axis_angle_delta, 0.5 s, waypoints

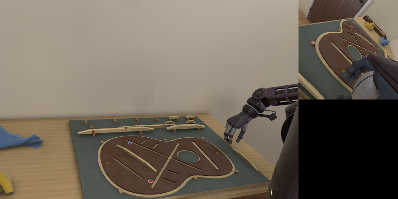R 232 -473 67, 3 3 -100, 65 76 5, 31, tips 13 18 104, 20 61 105, 5 61 105, -8 34 55, -18 33 50. Base. Camera 206 566 558, 34 -87 -35, -91 -40 13

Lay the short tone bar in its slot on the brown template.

position: -5.8 2.7 -2.1; rotation: 0.03 -0.02 -1.00 5.0; gripper: 3.0; thumb: 0.0 0.0 0.0; index: 0.0 -0.1 0.0; middle: 0.0 -0.1 0.0; little: 0.0 0.0 0.0
base: 0.0 0.0 0.0
